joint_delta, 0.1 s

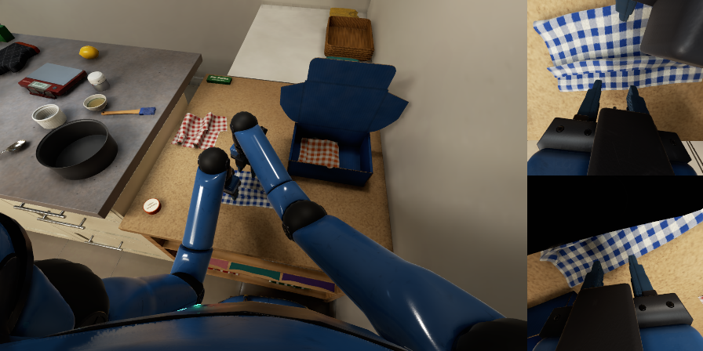R joints -34 44 56 0 -100 -126, 575 123 54, 0 1 -100, 34 94 1, 44. L joints -7 6 117 -1 -113 -11, 475 175 55, 17 0 -99, -29 -96 -5, 44. Torso joints 628. Base. Head 7 56. Camera 101 8 742, 55 7 -83, 12 -99 0

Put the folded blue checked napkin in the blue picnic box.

R496528445503522434500 L487497501505499572500 B500500500
